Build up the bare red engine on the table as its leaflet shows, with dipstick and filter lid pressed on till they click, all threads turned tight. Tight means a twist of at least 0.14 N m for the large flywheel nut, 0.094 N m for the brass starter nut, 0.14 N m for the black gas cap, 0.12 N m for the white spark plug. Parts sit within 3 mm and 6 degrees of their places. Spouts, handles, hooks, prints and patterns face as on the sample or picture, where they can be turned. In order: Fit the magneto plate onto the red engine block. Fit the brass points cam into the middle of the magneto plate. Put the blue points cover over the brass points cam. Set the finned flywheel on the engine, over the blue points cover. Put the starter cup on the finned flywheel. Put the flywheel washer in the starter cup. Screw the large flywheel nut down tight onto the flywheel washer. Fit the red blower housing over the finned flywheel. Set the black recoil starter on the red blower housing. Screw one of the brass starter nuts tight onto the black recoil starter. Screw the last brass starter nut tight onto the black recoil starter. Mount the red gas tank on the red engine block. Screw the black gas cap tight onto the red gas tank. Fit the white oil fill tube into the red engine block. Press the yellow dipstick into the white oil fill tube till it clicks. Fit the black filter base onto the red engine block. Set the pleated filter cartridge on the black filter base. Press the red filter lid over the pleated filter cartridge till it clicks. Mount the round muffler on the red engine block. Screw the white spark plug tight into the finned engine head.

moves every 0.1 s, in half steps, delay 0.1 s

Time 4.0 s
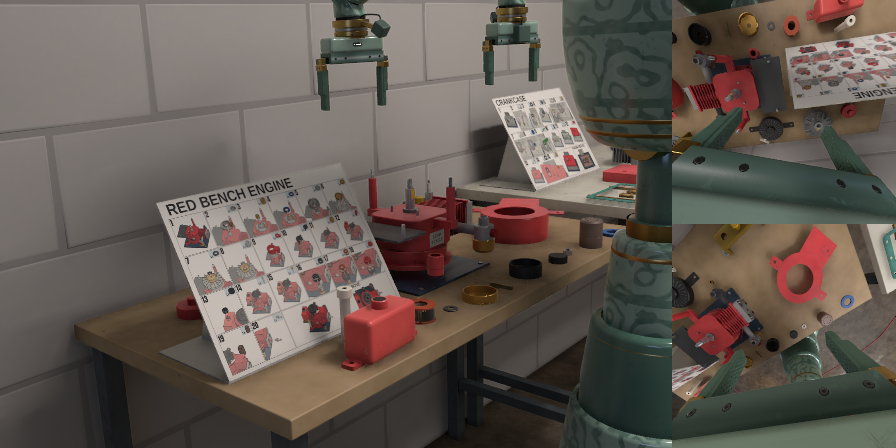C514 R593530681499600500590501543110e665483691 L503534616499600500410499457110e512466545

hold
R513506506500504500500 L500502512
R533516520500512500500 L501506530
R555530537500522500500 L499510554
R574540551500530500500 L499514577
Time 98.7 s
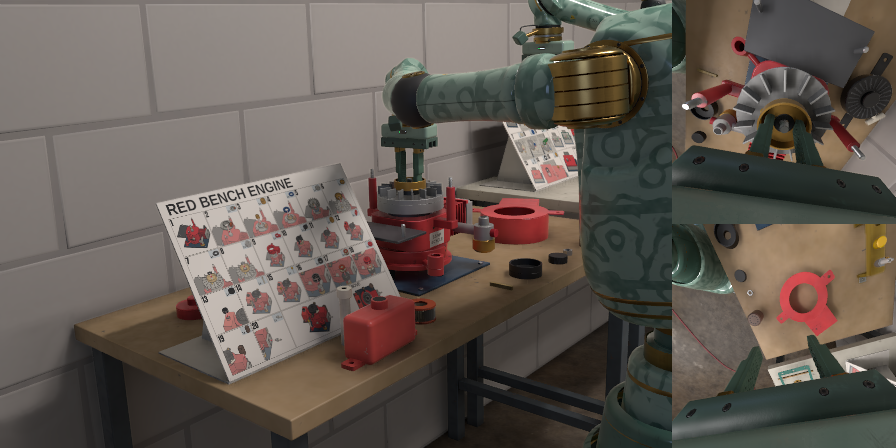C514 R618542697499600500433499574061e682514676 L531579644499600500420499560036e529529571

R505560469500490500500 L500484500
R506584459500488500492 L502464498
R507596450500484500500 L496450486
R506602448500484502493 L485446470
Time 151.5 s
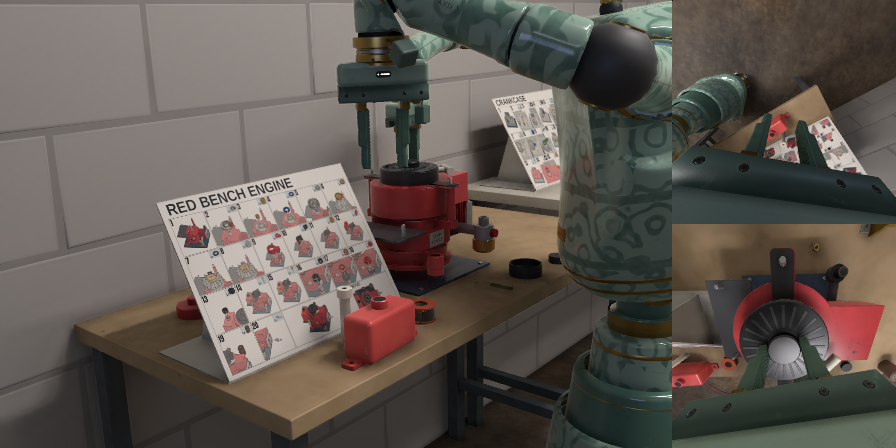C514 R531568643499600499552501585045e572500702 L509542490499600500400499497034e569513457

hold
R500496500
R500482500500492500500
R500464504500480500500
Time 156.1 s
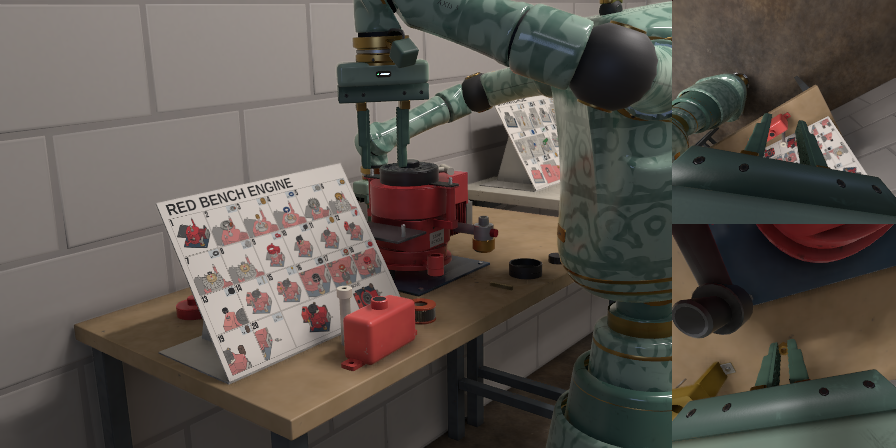C514 R515613688498600499429498429012e581537710 L509542490499600500400499497034e568513457

R504392493501464498500
R508400486501442498500
R517408471499432497500
R525416457499430497500
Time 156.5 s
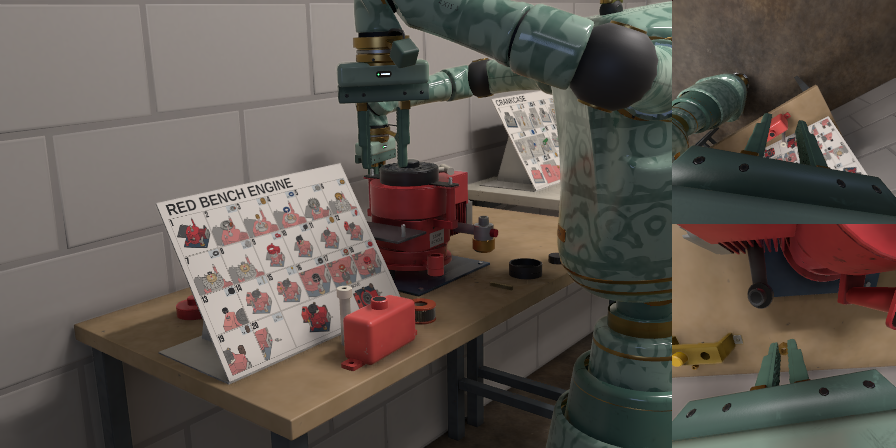C514 R516590686498600500450499414012e584529713 L509542490499600500400499497034e568513457

R530420448501430498500
R532424445500430500500
R533428438498430499500e491470495
R535434435499430497500
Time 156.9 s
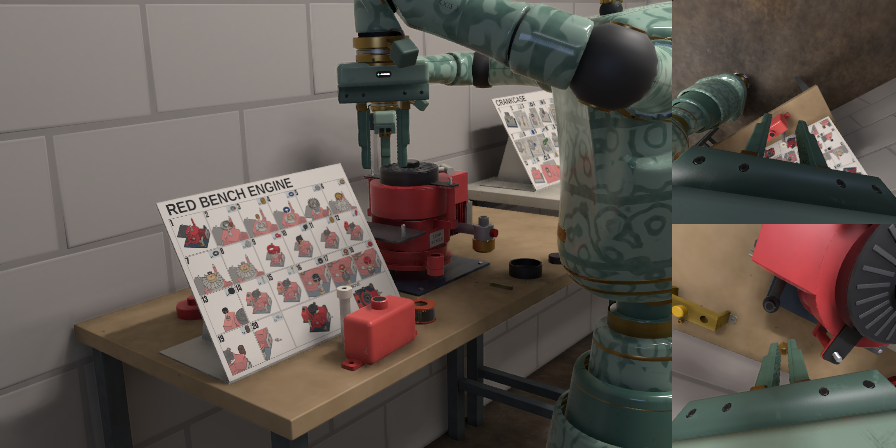C514 R522572676498600500499500400012e585524714 L509542490499600500400499497034e568513457

R541448429499428497500
R545464422499430497500
R546476416498430499500
R548488412498430499500
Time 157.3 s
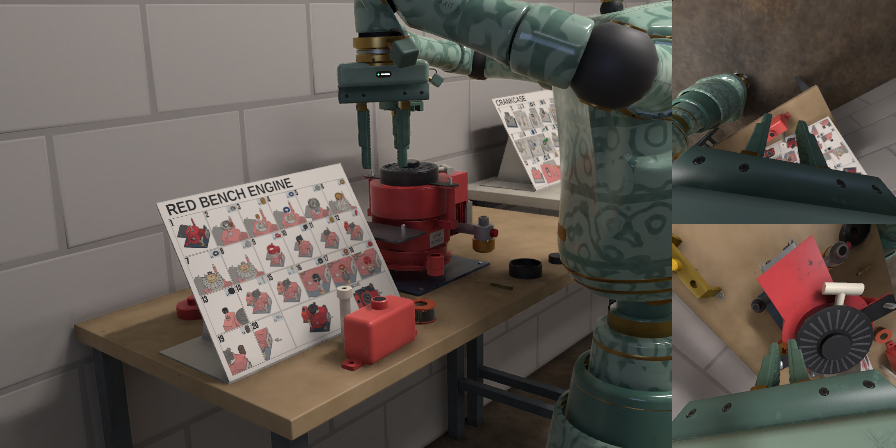C514 R530561661499600500550500413012e581519712 L509542490499600500400499497034e569513457

R549496411500428500500
R549500411500428500500
R549506411499430497500
R549512415499432497500
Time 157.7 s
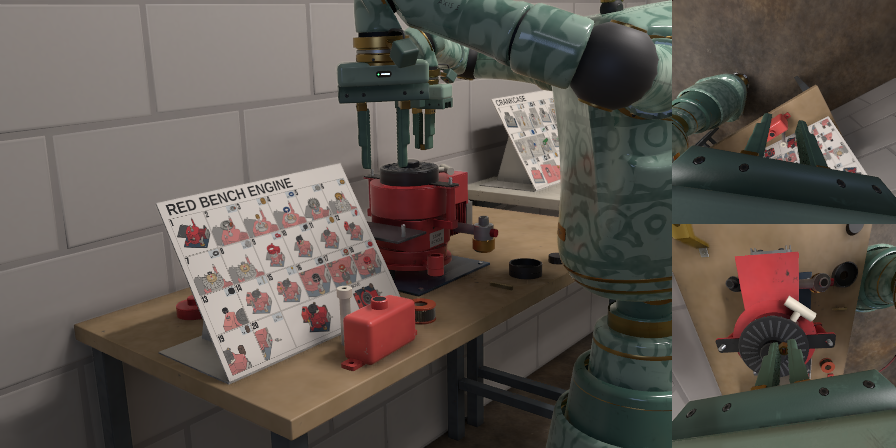C514 R541560642498600500587502450012e573519706 L509542490499600500400499497034e569513457

R542524427498438499500
R532534445498448499500
R519536467498460499500
R508534486498470499500
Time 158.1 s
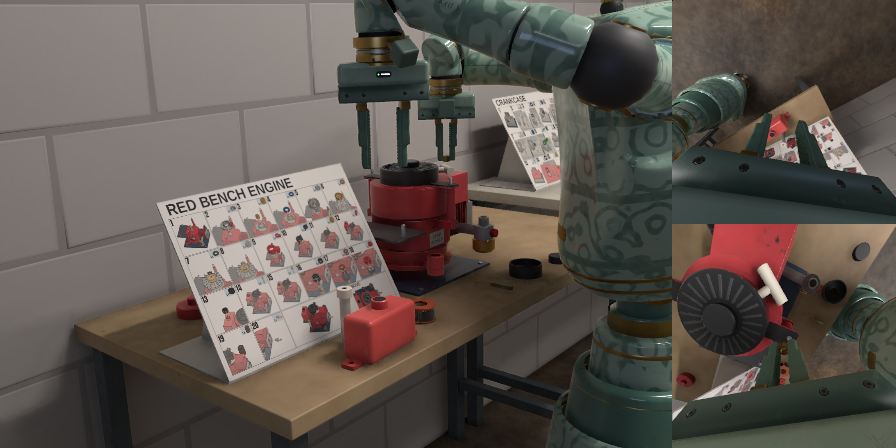C514 R549565627499600500600501494012e562523697 L509542490499600500400499497034e569513457

R504522498500484500500
hold
hold
hold
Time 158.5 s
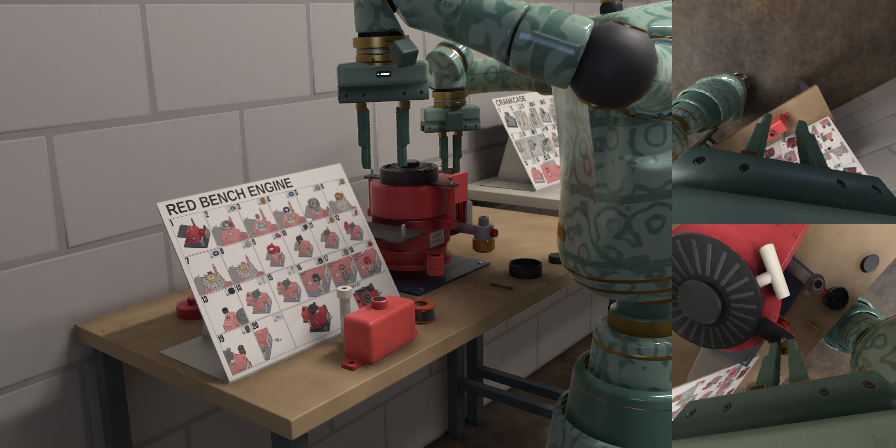C514 R550570626499600500600501508012e561528696 L509542490499600500400499497034e569513457

R500500500
R499502502
R499506502
R500508500
R502510501
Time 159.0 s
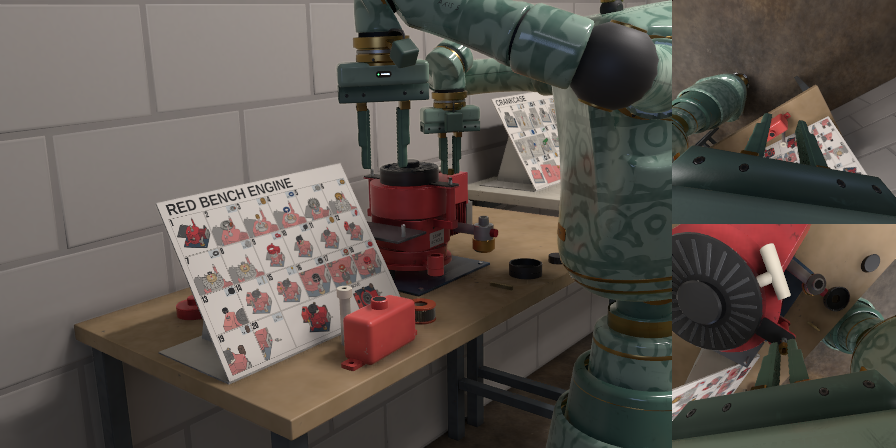C514 R550570626499600500600501507012e561529696 L509542490499600500400499497034e569513457

R502510501
R502510501
R500510500
R501512498
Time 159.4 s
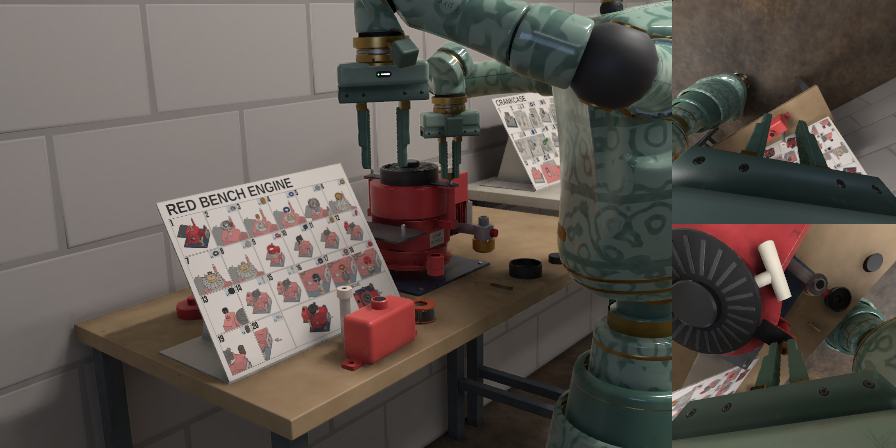C514 R550573626499600500600501507012e562531696 L509542490499600500400499497034e569513457

R501512498
R500500500
hold
hold
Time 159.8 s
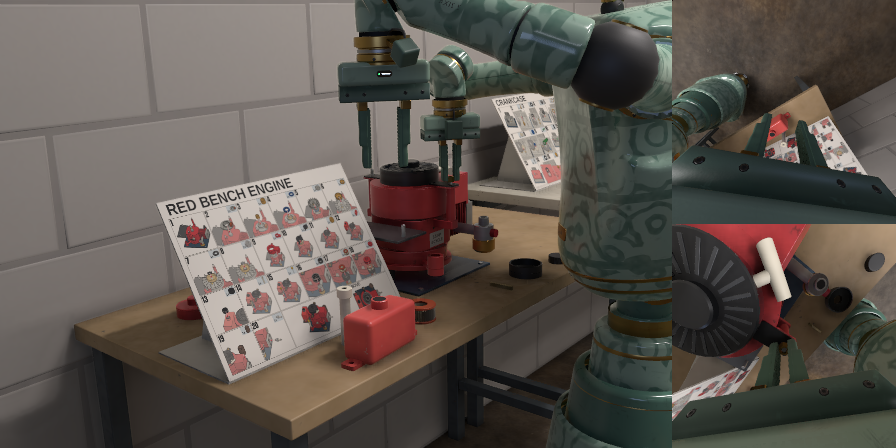C514 R550574626499600500600501507012e562532696 L509542490499600500400499497034e569513457

hold
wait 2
R500500500500544500500
R500500500500590500500
R500500500499606502500
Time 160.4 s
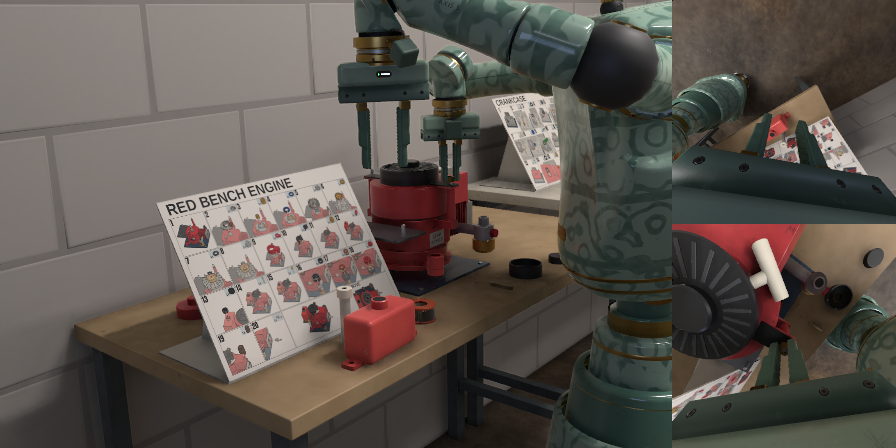C514 R550574626500600500600500495012e562530696 L509542490499600500400499497034e569513457

R500500500499608502500
R500500500500608500500
R500500500500608500500
R500500500502608501500
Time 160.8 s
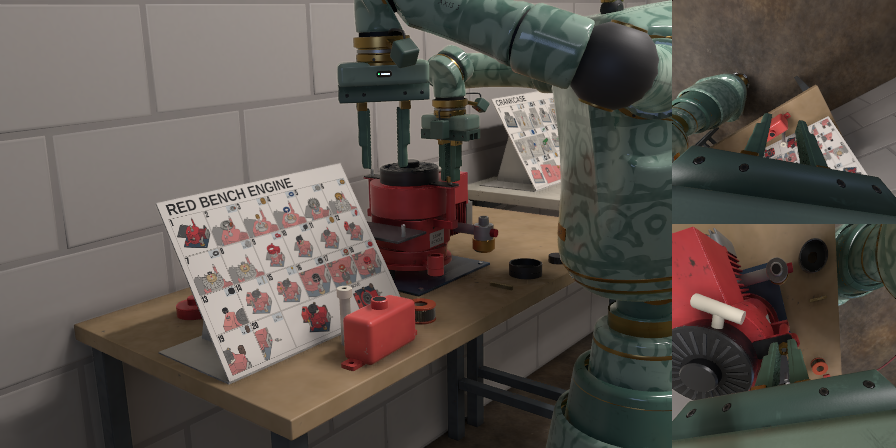C514 R550574626500600500565500424012e562523697 L509542490499600500400499497034e569513457

R500500500502608501500
R500500500499608502500
R500500500501608503500
R500500500502608501500
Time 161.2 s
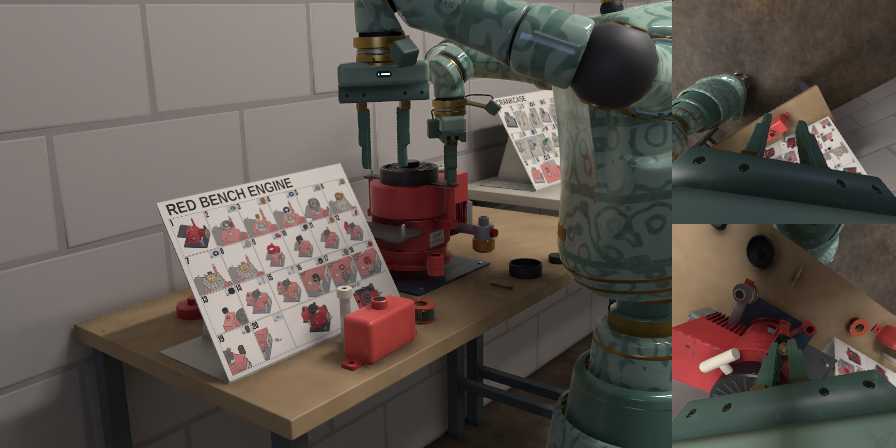C514 R550574625499600500489500401012e562516697 L509542490499600500400499497034e569513457

R500500500500608500500
R500500500500608500500
R500500500500608500500
R500500500500608500500
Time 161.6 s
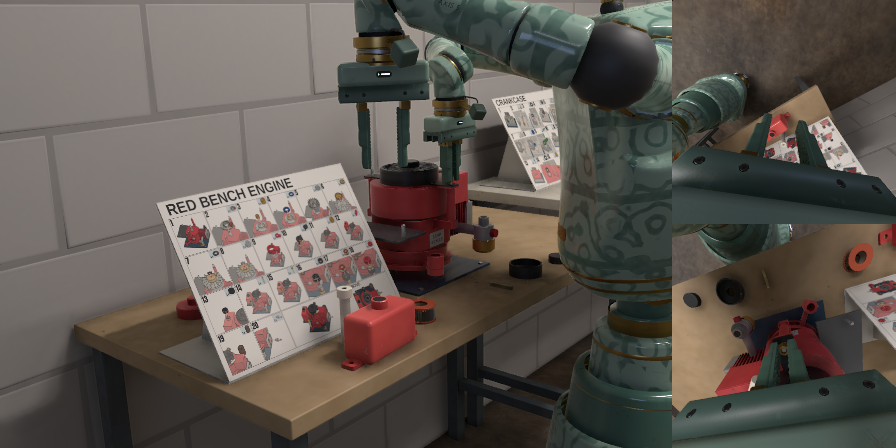C514 R550574625499600500420500440012e562510696 L509542490499600500400499497034e569513457

R500500500500608500500
R502500501500608500500
R502500501500608500500
R502500501502608501500
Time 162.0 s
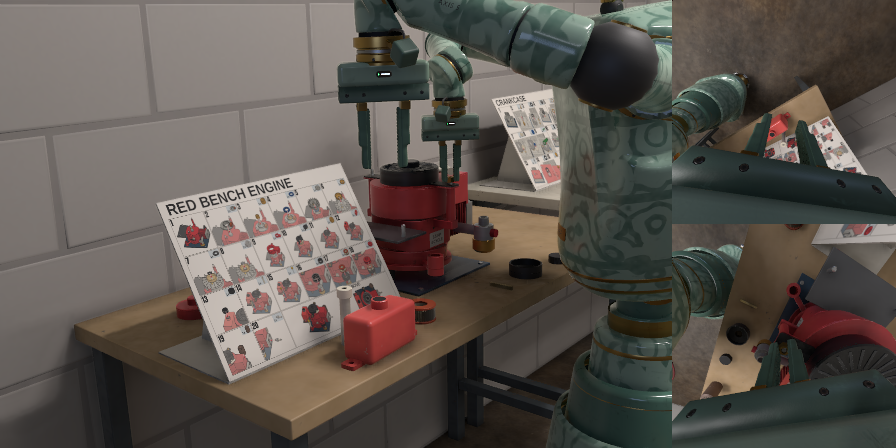C514 R550574625500600500401500517012e563503695 L509542490499600500400499497034e569513457

R502500501502608501500
R502500501500608500500
R502500501500608500500
R502500501500608500500
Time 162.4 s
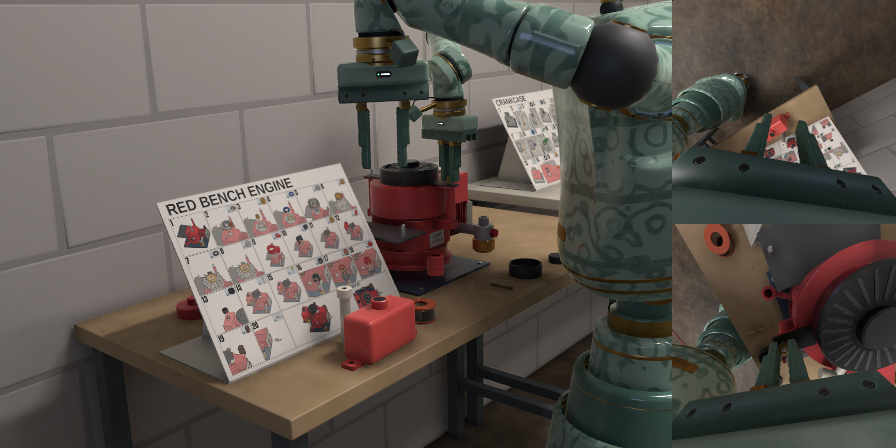C514 R550574625500600500445500583012e564496693 L509542490499600500400499497034e569513457

R502500501500608500500
R502500501502608501500
R503500499502608501500
R503500499500610500500
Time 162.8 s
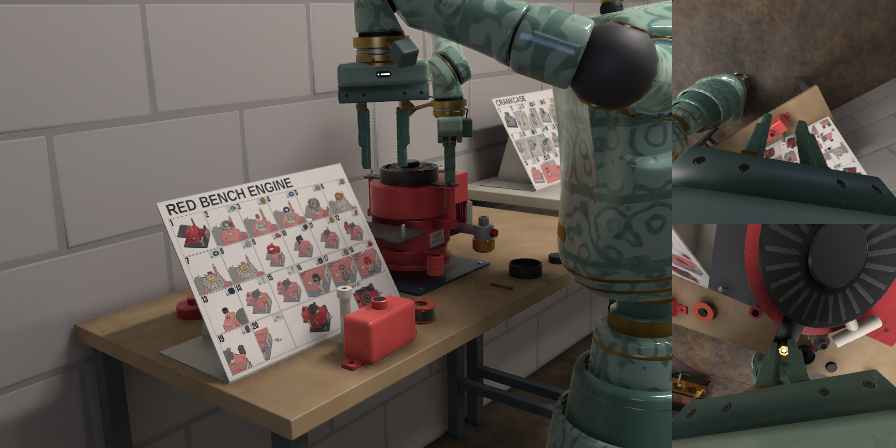C514 R550574625500600500523500597012e565489689 L509542490499600500400499497034e569513457

R503500499500602500500e505474484
R503500499500562500500
R503500499500522500500
hold
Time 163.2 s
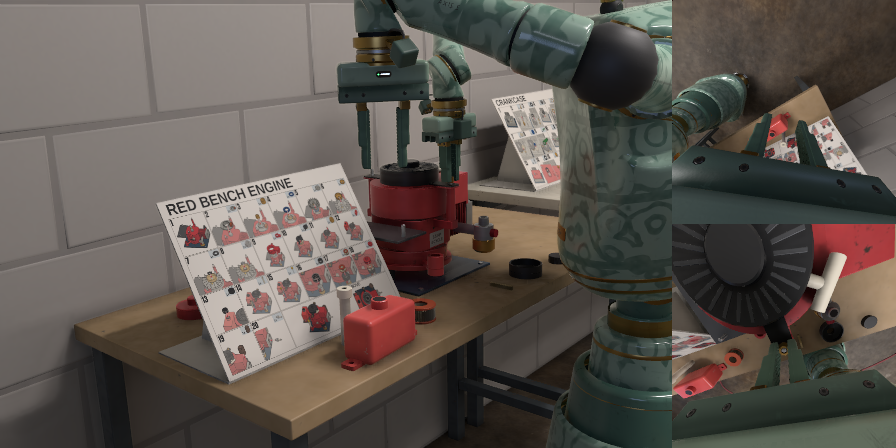C514 R550574625500600500579500562012e566484686 L509542490499600500400499497034e569513457

hold
R501500498500496500510
R501500498500488500500
R501500498500454500500
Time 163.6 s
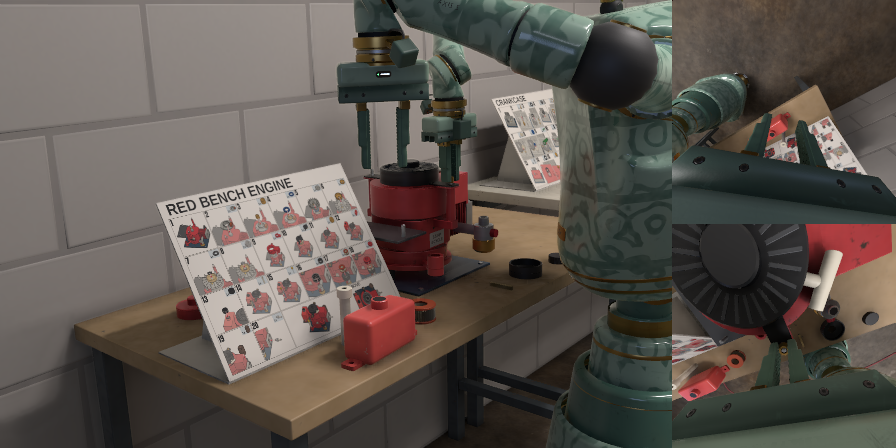C514 R550574625500600500580500561018e566483686 L509542490499600500400499497034e569513457

R502498501500418500500
R501498503500398500500
R500500500500394500500
R500500500500392500500
